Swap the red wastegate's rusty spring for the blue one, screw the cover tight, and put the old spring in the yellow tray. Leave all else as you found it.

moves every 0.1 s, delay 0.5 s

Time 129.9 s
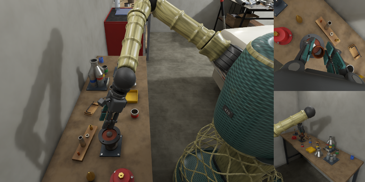C539 R468635373461591484461500592038e520537490

R504497559501508500500e536522547
R504497559501509500500
R504498559501509500500
R505497559501509500500
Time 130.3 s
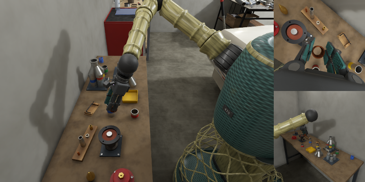C539 R470633399460591487470501595038e533543513

R505497559501509500500e542538539
R504497559501510500500e541545536
R503497559501510500500e540548531
R502497560501510500500
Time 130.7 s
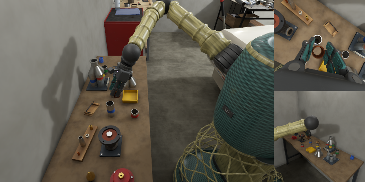C539 R472633425459591492481501598038e550553533

R500497560501510500500
R497497559501511500500
R494497559501511500500
R492496559501511500500
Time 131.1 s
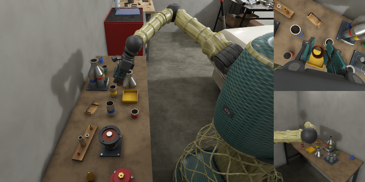C539 R474631450458591497495501600038e569573549

R490496559502511500500
R487496559502511500500
R486496559501511500500
R486496558501510500500
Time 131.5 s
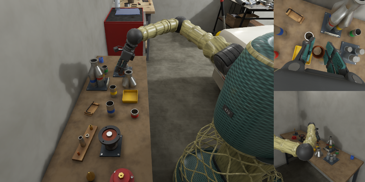C539 R474631476458591503510501600038e584594556

R485496558501510500500
R485496558501511501500
R485495558502510501500
R486495558502510500500
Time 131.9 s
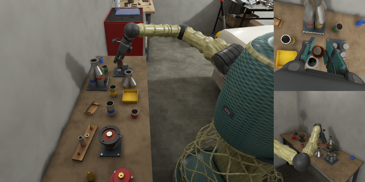C539 R469630502460591509525501597038e591606557

R486495557501509500500
R486494556501509501500
R486494556502509501500
R486496555502508500500
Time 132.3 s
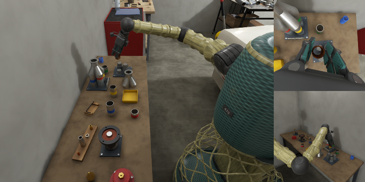C539 R463629527462591515539501592038e593610558

R486502553501508500500
R487511549501508501500
R490526538502507501500
R494539526502506501500e497502499
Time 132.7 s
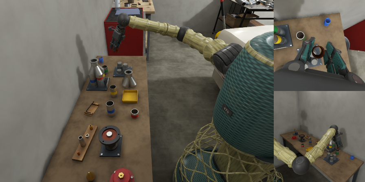C539 R457629553464591520550501586038e592607558

R497547512502506501500
R499549502501505501500
R501538495
R502525494501501500500
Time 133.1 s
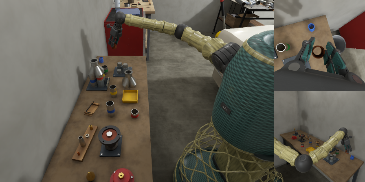C539 R451636576467591524560501580038e589602557

R502513493
R502505493
R502501493
hold
